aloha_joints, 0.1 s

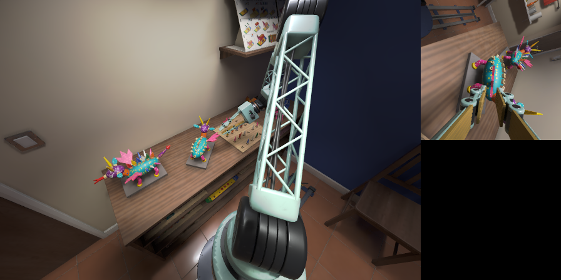R joints 56 52 103 46 74 -47, 567 -376 202, 29 79 -53, 52 33 78, 24. Torso joints 220. Camera 43 159 832, 56 -45 -70, -63 -78 0
[0.974, 0.911, 1.798, 0.798, 1.289, -0.821, 0.13, 0.220]

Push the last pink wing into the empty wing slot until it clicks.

[0.954, 0.952, 1.649, 0.728, 1.357, -0.589, 0.16, 0.220]
